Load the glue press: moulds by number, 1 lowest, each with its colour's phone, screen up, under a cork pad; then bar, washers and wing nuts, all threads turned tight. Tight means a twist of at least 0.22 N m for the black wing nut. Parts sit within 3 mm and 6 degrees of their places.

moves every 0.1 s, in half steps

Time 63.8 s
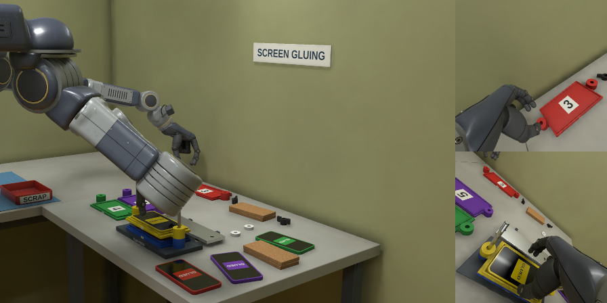C511 R461599578503600497580499560066t515506624i524587625m507587626r490540565l479539559e474563495 L469601703511598482415500447031t515476624i524430625m507430625r490460566l479461560e370533670

R552476502t500505500i500498500m500498499l500500499
R580486499502500500500t500502500i500499500m500499500l499500500
R599496495502500501500t500504500i500497500m500497500l500500499e500468451
R606502489502498501500t500499500i500499500m500499500l500500501e498466451
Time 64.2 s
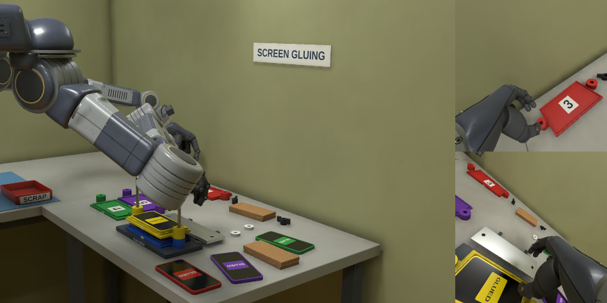C511 R479597578502600498580500561062t515508624i524586625m507586625r490540566l478539559e475558488 L469601703511598482415500447031t515476624i524430625m507430625r490460566l479461560e370533670

R606506479t500499500e492472450
R603506467t500499500e486476452
R598506454502500500500e482476451
R594506445e480476451
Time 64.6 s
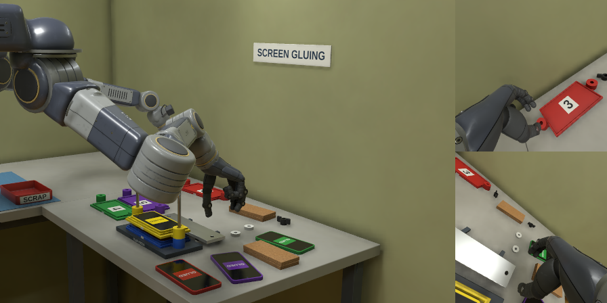C511 R502599571501600499579500561063t515507624i524586625m507586625r490540566l478539560e472552477 L469601703511598482415500447031t515476624i524430625m507430625r490460566l479461560e370533670

R589508435502500500500e479478454
R586510432502498500500e478482460
R579514436e482484469
R571518444502500500500e489488482
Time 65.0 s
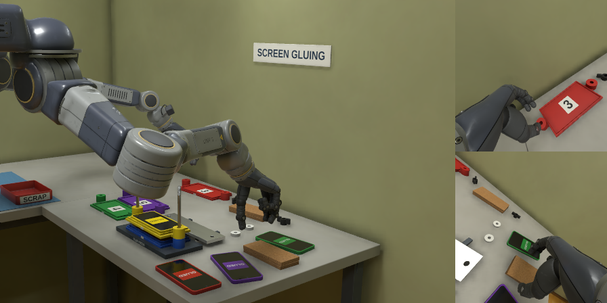C511 R520602557501600500579499562063t515507624i524586625m507586625r490540566l478539560e468547468 L469601703511598482415500447031t515476624i524430625m507430625r490460566l479461560e370533670

R552524459
R531530474
R512532489500500500500
R500528498
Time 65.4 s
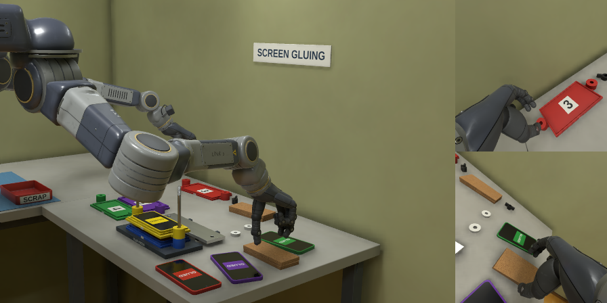C511 R526608552501600501579499562063t515507624i524586625m507586625r490540566l478539560e466548467 L469601703511598482415500447031t515476624i524430625m507430625r490460566l479461560e370533670

R496516501
hold
R498500499
hold
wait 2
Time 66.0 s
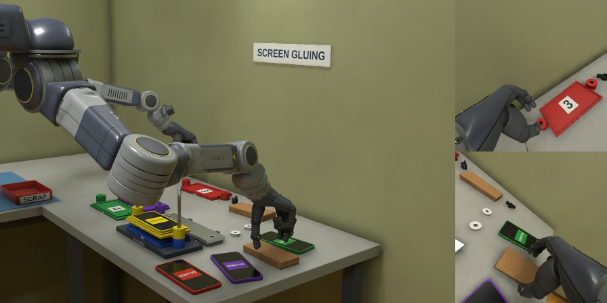C511 R526610552501600500579499562063t515507624i524586625m507586625r490540566l478539560e466550468 L469601703511598482415500447031t515476624i524430625m507430625r490460566l479461560e370533670

R498510500
R498522500
R498526500
R500520500500498500500t500504500i500496500m500496500
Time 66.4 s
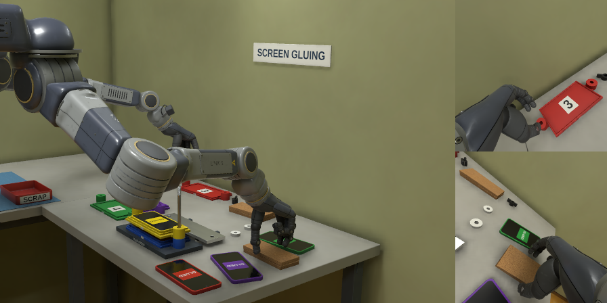C511 R526614552501600500579499562063t515507624i524586625m507586625r490540566l478539560e465552468 L469601703511598482415500447031t515476624i524430625m507430625r490460566l479461560e370533670

R498514499i500495500m500495500
R498506499500500500500t500505500i500495500m500495500
Rt500504500i500495500m500495500
Rt500504500i500495500m500495500
Rt500500499i500499500m499500500
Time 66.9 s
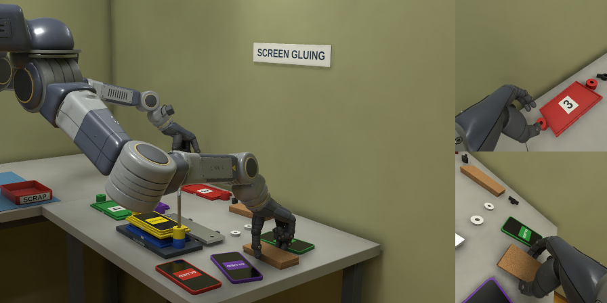C511 R526616552501600500578499562053t515511625i524580626m507580625r490540566l478539560e465553469 L469601703511598482415500447031t515476624i524430625m507430625r490460566l479461560e370533670

Rt500507500i500498500m500498500r500500499l501500499
Rt501515499i499495500m500495499r500500497l501500497
Rt501519498i499492499m500492498
R498494499t501517498r500500497l501500497
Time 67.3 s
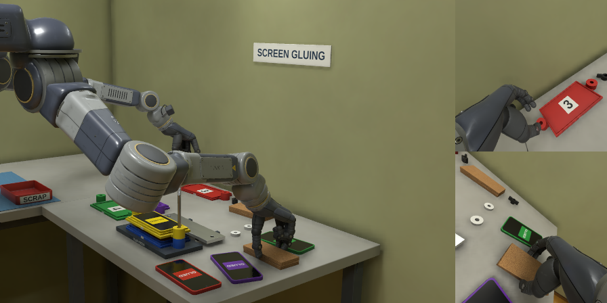C511 R526616552501600500578499562051t515513625i524580626m506580625r490540563l479539557e465553469 L469601703511598482415500447031t515476624i524430625m507430625r490460566l479461560e370533670

R498488500t501518498i499489499m500490498r500500497l501500497
R498482500t501518497e508486498
R498476500r500500497l500500498
R498472499r500500497l500500498
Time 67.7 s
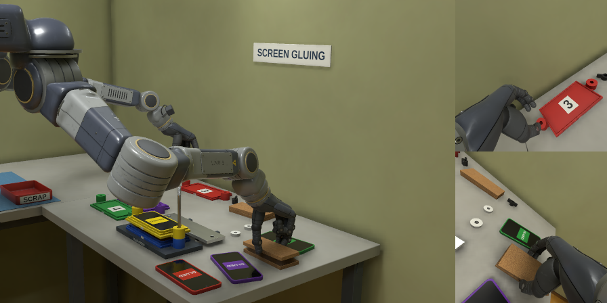C511 R526613552501600500578499562051t515513624i523579626m507579625r491540560l480539555e466551468 L469601703511598482415500447031t515476624i524430625m507430625r490460566l479461560e370533670

R498470499
R498480499r499501498l500501498
hold
hold
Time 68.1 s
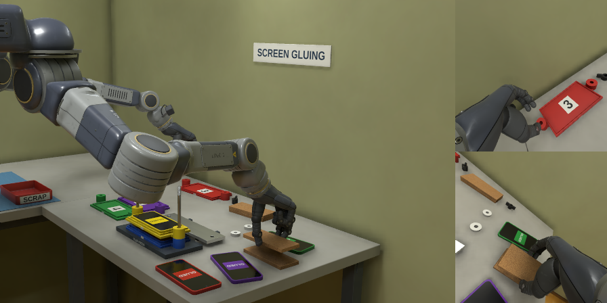C511 R526609552501600500578499562051t515513624i523579626m507579625r490540558l479540552e466549467 L469601703511598482415500447031t515476624i524430625m507430625r490460566l479461560e370533670

hold
Rr500501499l500501499
R496496501t501517498i500491499m499492499
R480492511t500514499i500493499m499493499r500501499
R461486526t500512499i500494499m500494499r500502499l500501499
R436484542t500510499i499495499m500495499e505510511
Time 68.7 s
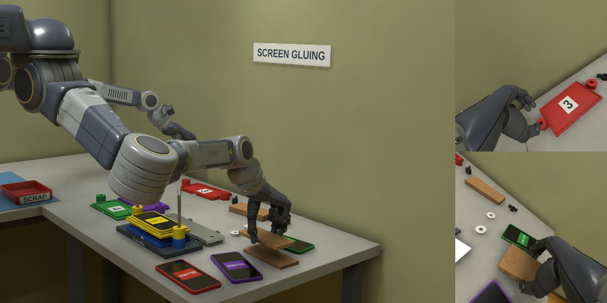C511 R522607555501600500578499562051t515512625i524579626m506579625r490542556l478541551e466550468 L469601703511598482415500447031t515476624i524430625m507430625r490460566l479461560e370533670

R419482555t501510499e508514517
R411476556t501509499i500496499m500496499e512516524
R411470556t501508499l500500501e518514531
R412466554i500496500r500500501e522514538
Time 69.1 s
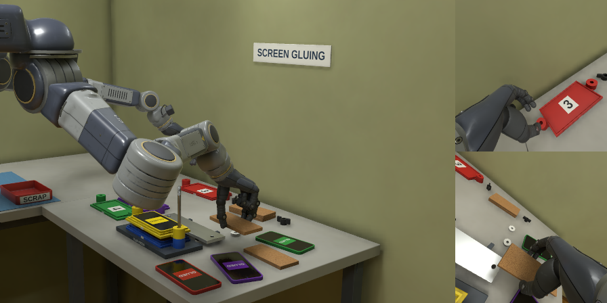C511 R504602567501600501578499562052t515512624i524579625m506579625r490543556l478542551e468553472 L469601703511598482415500447031t515476624i524430625m507430625r490460566l479461560e370533670

R412466554l501499501e528514549
R411472556t500508500m500497499r500500501l501499501e531516560
R411484558500502502500r500500501e532518573
R412500554e525524576
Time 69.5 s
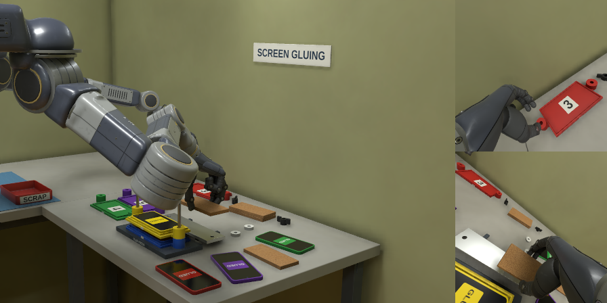C511 R485597579500600501579499561052t515512624i524579626m507579625r490543557l478541552e474556484 L469601703511598482415500447031t515476624i524430625m507430625r490460566l479461560e370533670

R416514545500500500500i500497500l500500501e513530571
R428518524r500499501e501526547
R438516499e493520520
R444514474e486516495
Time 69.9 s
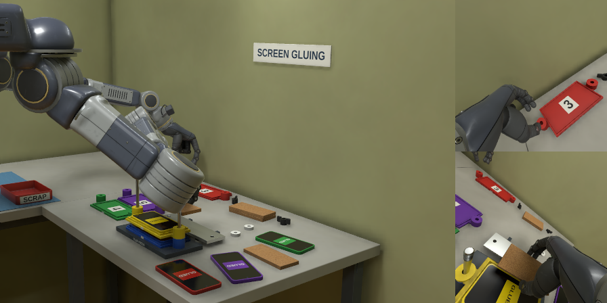C511 R469600585501600501579499561052t515512625i524579626m507580625r490542558l478541553e475562495 L469601703511598482415500447031t515476624i524430625m507430625r490460566l479461560e370533670

R446512462e485512481
R457508465
R470504476
R483502488
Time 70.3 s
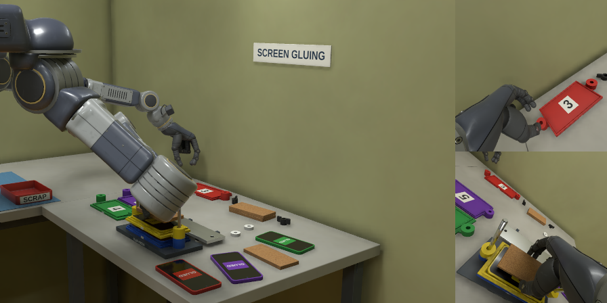C511 R460602578501600501579499561052t515512625i524579626m507580625r490542558l478541553e472564491 L469601703511598482415500447031t515476624i524430625m507430625r490460566l479461560e370533670

hold
R499500496
hold
hold
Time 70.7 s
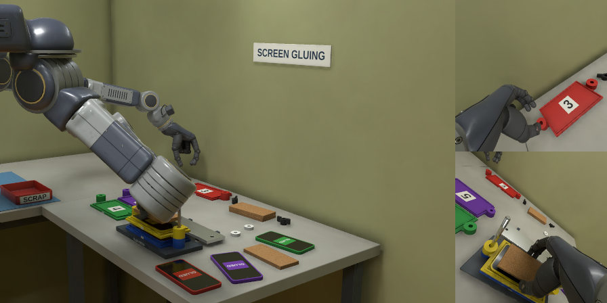C511 R459602578500600501579499561052t515512625i524579626m507580625r490542558l478541553e472564490 L469601703511598482415500447031t515476624i524430625m507430625r490460566l479461560e370533670

hold
R500508500
R500514500t501505500m500497500
R500514498t500502500i500499500m500499500
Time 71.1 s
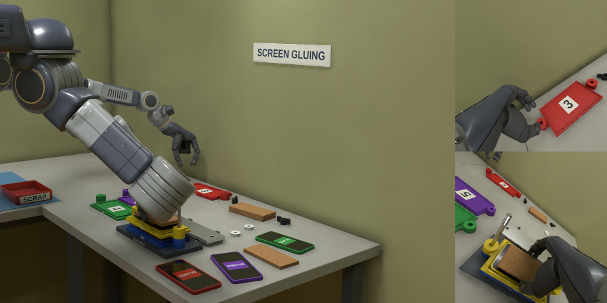C511 R460604578500600501579499561052t515512625i524579626m507580625r490542558l478541553e471564490 L469601703511598482415500447031t515476624i524430625m507430625r490460566l479461560e370533670

R500510498t500499500i500501500m500501500
Rt500498500i500503500m500502500
Rt500497500i500504500m500504500
R498500499t500496500i500504500m500504500
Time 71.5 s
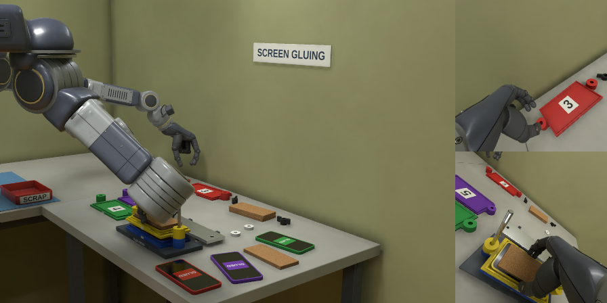C511 R460605578500600501579499561058t515509625i524583626m507583625r490542558l478541553e471565489 L469601703511598482415500447031t515476624i524430625m507430625r490460566l479461560e370533670

Rt500498500i500504500m500504500r500500502l500500501
Rl500500503
Rl501498505
Rt500503500i499496500m500496500r500499506l501498506
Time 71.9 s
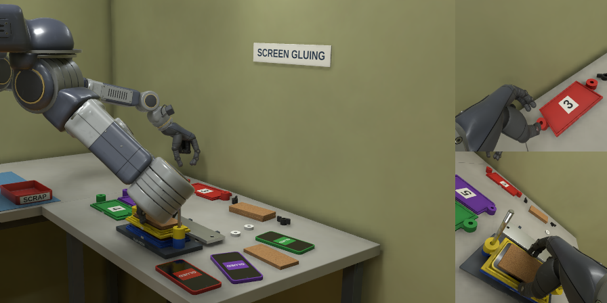C511 R459605578500600501579499561062t515508625i524586626m507585625r490541561l479540557e471565490 L469601703511598482415500447031t515476624i524430625m507430625r490460566l479461560e370533670

Rt500504500m500495500
R500498498m500495500
Rt500504500i500496500m500495500
Rt500504500i500496500m500495500
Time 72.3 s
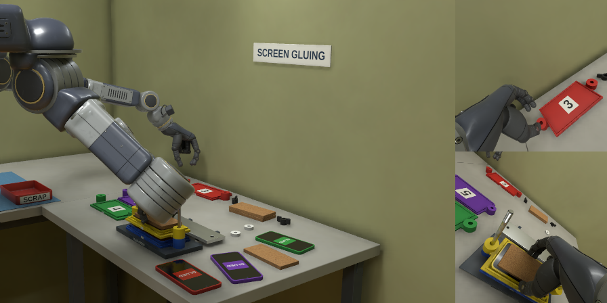C511 R460605578500600501579499561054t515511625i523581626m507580625r490540566l479539560e471565489 L469601703511598482415500447031t515476624i524430625m507430625r490460566l479461560e370533670

R498498499t500499500i500495500m499500500
R498496499t500501500i500500499m499499500
Rt500507499i500499499m500497499r500500499l500500498
Rt501513499i500497500m500495499r500500497
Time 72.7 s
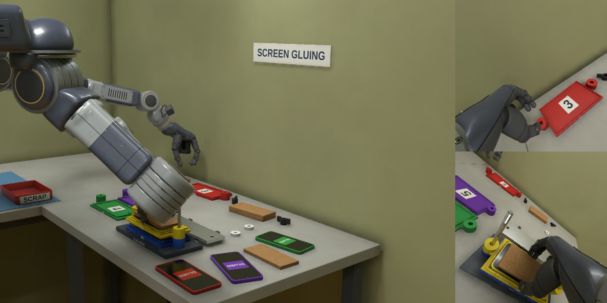C511 R459605578500600501579499561053t515512624i524580625m506580625r490540565l479539559e471565490 L469601703511598482415500447031t515476624i524430625m507430625r490460566l479461560e370533670

Ri500495500m500494499l501500497
R500498498t501512499i500493500m500493499r500500497
Rm500492499r500500497l501501497
hold
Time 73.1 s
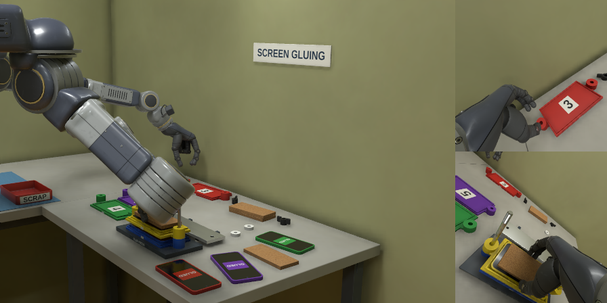C511 R460604578500600501579499561051t515512624i524579626m506579626r491540561l479540556e471564490 L469601703511598482415500447031t515476624i524430625m507430625r490460566l479461560e370533670

Ri499494499r499500497l500500498
Rr499500497l500500498
hold
R496500501t500510499i500495500m500495499r500501497l500501498
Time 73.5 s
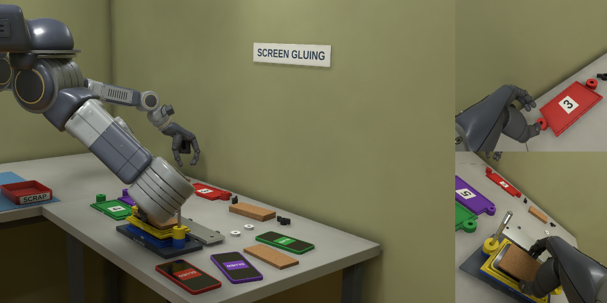C511 R460604578500600501579499561051t515512625i523579625m506579626r490540558l479540553e471564490 L469601703511598482415500447031t515476624i524430625m507430625r490460566l479461560e370533670

R494500501t500507500i500497500m500496499r500501499
R496502501t500502500i500499500m500499500r500500501l501500500
R498502499t500499500i500501500m500501500l500499501
R498502499t500498500i500502500m500502500
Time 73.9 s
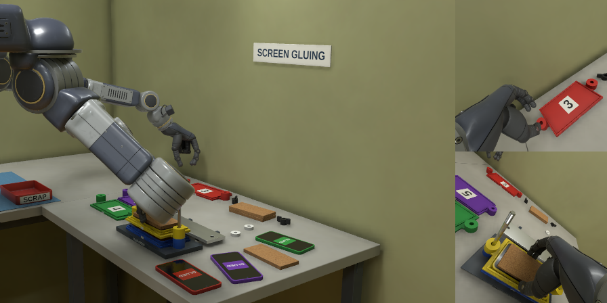C511 R459605578500600501579499562054t515510625i524580626m507580626r490540559l478540553e471565490 L469601703511598482415500447031t515476624i524430625m507430625r490460566l479461560e370533670

Rt500497500i500503500m500503500
Rt500496500i500505500m500505500
Ri500505500m500507500r500500502l501500502
Rt500499500m500507500r500500504l501499503
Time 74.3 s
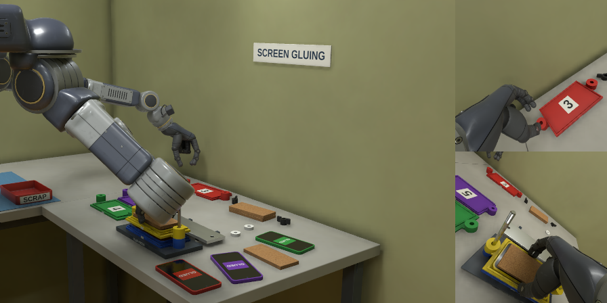C511 R459605578500600501579499561063t515507625i524585626m507585626r490540560l478539555e471565490 L469601703511598482415500447031t515476624i524430625m507430625r490460566l479461560e370533670

R500500498m500502500
Rt500501500r500500504l501499502
Rr500500502l500500502
R500498498t500504500i500497500m500496500r500500503l500501503
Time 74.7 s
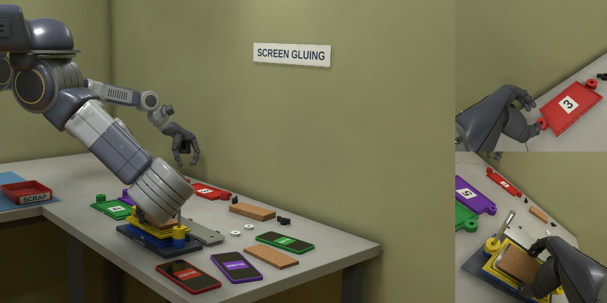C511 R459605578500600501579499561063t515508625i524586626m506586626r490540564l479538558e471565490 L469601703511598482415500447031t515476624i524430625m507430625r490460566l479461560e370533670

Rt500504500i500496500m500495500
Rt500504500i500496500m500495500
R498498499t500504500i500495500m500495500
Rt500504500i500495500m500495500
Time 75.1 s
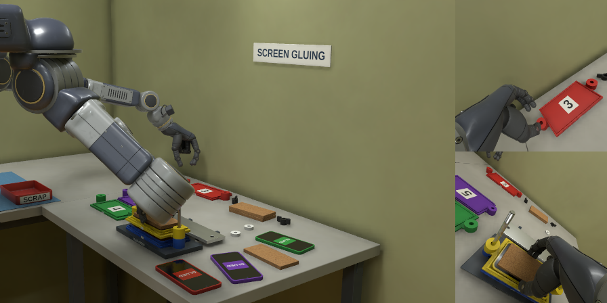C511 R459605578500600501579499561054t515512625i524581626m506581626r490540566l479539560e471565490 L469601703511598482415500447031t515476624i524430625m507430625r490460566l479461560e370533670

Rt500499500i500495500m500499500
Rt500503500i500499500m500499500
Rt500508499i499498499m500497499r500500498l500500498
Rt501514498i499497499m500495498r500500497
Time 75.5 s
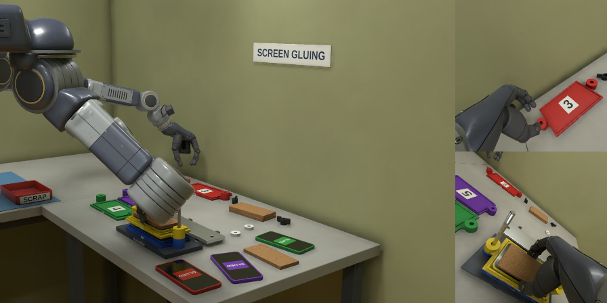C511 R459605578500600501579499561052t515512624i524580625m506580626r490540565l478539559e471565490 L469601703511598482415500447031t515476624i524430625m507430625r490460566l479461560e370533670

Rt501512499l501500497
Rt500512499i500493500m500493499r500500497
R500498500r500500497l501501498
R502496500l501500498
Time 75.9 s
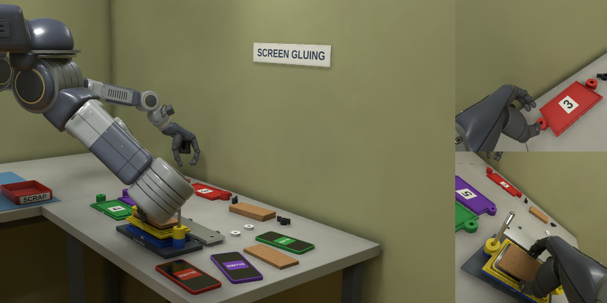C511 R459605578500600501579499561051t515513624i524579626m507579625r490540561l479540556e471565490 L469601703511598482415500447031t515476624i524430625m507430625r490460566l479461560e370533670

Rr500500497l500500498
R502500500
R500502500t501513499r500501497l500500498
R500502498t501509499i499496499m500495499r500500498
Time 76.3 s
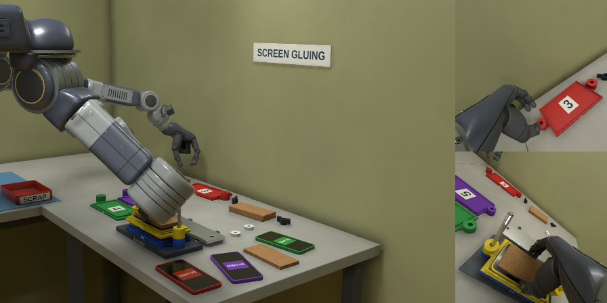C511 R460605578500600501579499562051t515513624i524579626m507579625r490540559l479540553e471565490 L469601703511598482415500447031t515476624i524430625m507430625r490460566l479461560e370533670

Rt500503500i500499500m500498500r500500501l501500500
Rt500499500i500501500m500501500l500500501
Rt500498500i500502500m500502500
Rt500497500i500503500m500504500
Rt500496500i500504500m500504500
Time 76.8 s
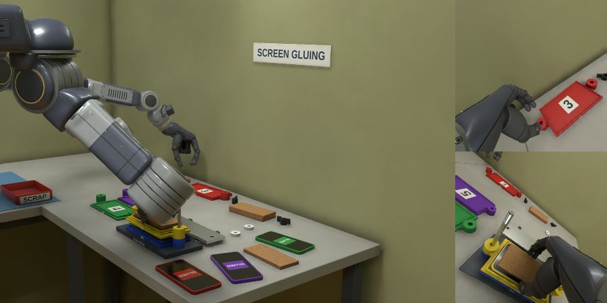C511 R460605578500600501579499561057t515510624i524582626m507582626r490540560l478540554e471565490 L469601703511598482415500447031t515476624i524430625m507430625r490460566l479461560e370533670

Rt500497500i500505500m500504500r500500502l500500502
Ri500503500r500501503
Rr500500504
Rr499501503l500500502
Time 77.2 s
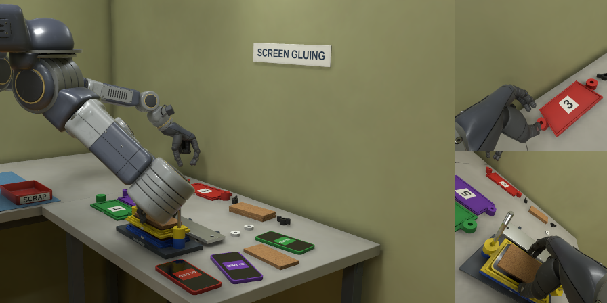C511 R460605578500600501579499561063t515507624i524586626m507585626r490540563l478540556e471565490 L469601703511598482415500447031t515476624i524430625m507430625r490460566l479461560e370533670

Rr500500502
Rt500501500r500500502
Rl501500502
R498496499 Lt500503500i500496500m500496500
R498480499 L498500499500498498500
R498464500t500504500i500496500m500496500 L498502499498498499500t500503500i500497500
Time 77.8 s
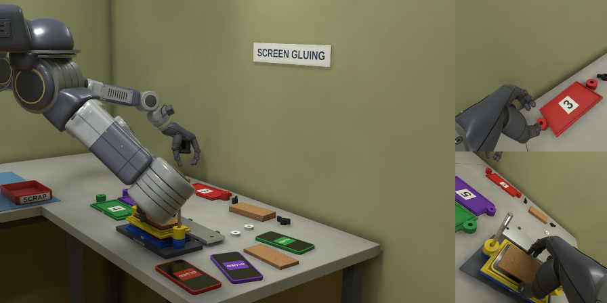C511 R460603578500600501579499561062t515508624i524586626m507585626r490540566l479540559e471565490 L469601703512598482416500446036t515478624i524427625m507427625r490460566l479461560e370534670

R504458507502502501500t500512500i500488500m500488500 L498504499498496499500
R511464518505504503500e511496520 L500504498497496497500
R520474540507504504500t500504500i500499500m499498500e512498534 L498504499495496497500
R532484564510504506500t500501500i500497500m500498500e513504546 L498504499495496497500
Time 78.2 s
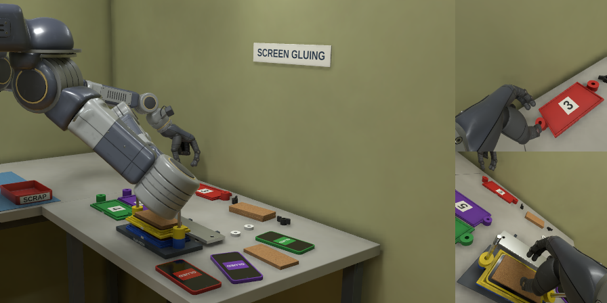C511 R462596583498600504580499560042t515518624i524575626m507575626r490540566l479540559e473564496 L469602703514597480417500444038t515479624i524427625m507426625r490460566l479461560e369535670

R541496583510504506500m500498500e514504556 L498506500495496495500
R545502592510506506500t500505499i499494499m500494499r500500499l500500499e514500565 L498506500495496495500
R546506596512506505500t500501500i500498500m500499500r500500501l500499500e512498565 L498504499495496497500
R548508595512506505500t500506499i500497499m500498499r500500499e509496564 L497504497497496497500
